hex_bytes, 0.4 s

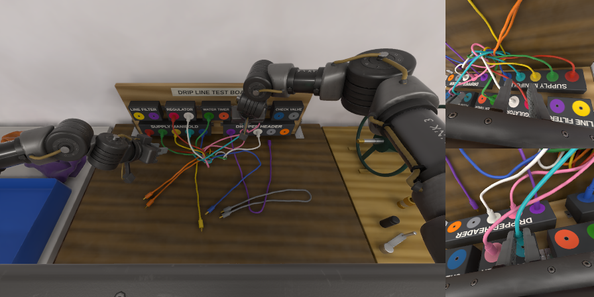R 87 558 529, 1 88 47, -100 1 0, 14. L -222 550 396, 32 75 58, -88 0 48, 28. Base. Head 0 54. Camera 725, 0 81 58, 100 0 0

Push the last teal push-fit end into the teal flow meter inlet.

7737F984B800800800FFF800800800800800800BF3800800800800800
